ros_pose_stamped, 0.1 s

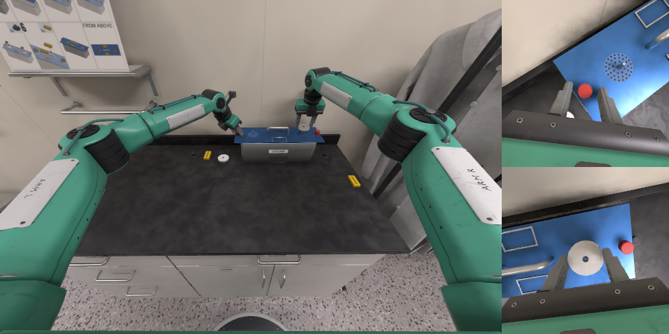R 853 -246 166, 18 -1 -98, 0 -100 1, 54. L 843 65 137, 41 -35 -84, -68 -74 -2, 40. Base. Head 0 41. Camera 142 0 537, 75 0 -66, 0 -100 0
right_pose: {position: {x: 0.8529, y: -0.2461, z: 0.1662}, orientation: {x: 0.996, y: 0.000, z: 0.092, w: 0.003}}
right_gripper: {position: 0.0542}
left_pose: {position: {x: 0.8431, y: 0.0646, z: 0.1371}, orientation: {x: 0.894, y: -0.350, z: 0.265, w: 0.094}}
left_gripper: {position: 0.0400}
base: {forward: 0.0000, left: 0.0000, turn_left: 0.000}
head: {pan: 0.002, tilt: 0.720}

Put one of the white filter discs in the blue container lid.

right_pose: {position: {x: 0.8530, y: -0.2462, z: 0.1659}, orientation: {x: 0.996, y: 0.000, z: 0.092, w: 0.003}}
right_gripper: {position: 0.0513}
left_pose: {position: {x: 0.8427, y: 0.0664, z: 0.1429}, orientation: {x: 0.894, y: -0.350, z: 0.265, w: 0.094}}
